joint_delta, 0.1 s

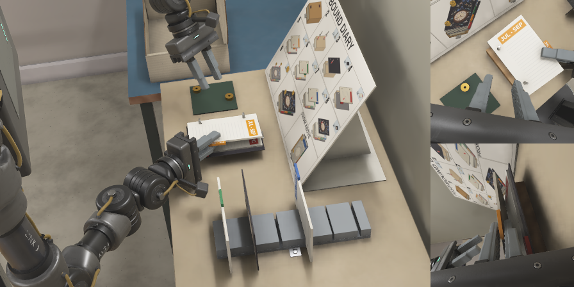R joints 4 6 -55 90 22 -6 -90, 486 70 58, 84 54 -11, -3 -16 -99, 9. L joints 92 42 -121 111 -33 -11 -88, 517 194 127, 24 -40 -88, -86 -51 0, 32. Torso joints 834. Base. Camera 279 -1019 1100, 14 71 -69, 96 -27 -9

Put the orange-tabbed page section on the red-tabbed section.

R493524505522495499508501 L500500500500500499501500 B500500500
